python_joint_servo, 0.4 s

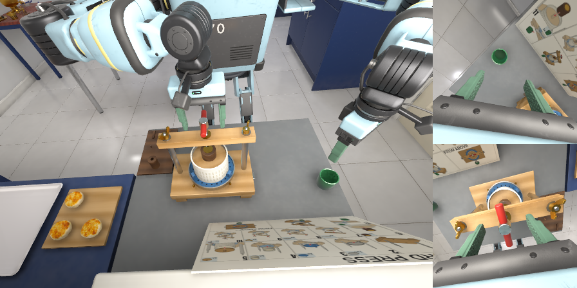R joints 113 27 -85 100 -89 95 75, 484 -95 1003, 1 0 -100, -4 -100 0, 80. L joints 111 42 -95 89 -91 84 -101, 549 249 932, 0 0 -100, 53 -85 0, 78. Torso joints 445. Base. Camera 829 -61 1340, -63 -2 -77, 7 99 -8
right.servo_j([1.964, 0.474, -1.489, 1.738, -1.559, 1.652, 1.305])
right.gripper.move(0.080)
left.servo_j([1.929, 0.731, -1.651, 1.548, -1.585, 1.471, -1.768])
left.gripper.move(0.078)
torso.move(0.445)
base.move(0.000, 0.000, 0.000)

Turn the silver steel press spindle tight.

right.servo_j([1.967, 0.419, -1.484, 1.777, -1.547, 1.660, 1.362])
left.servo_j([1.929, 0.733, -1.651, 1.548, -1.585, 1.471, -1.769])
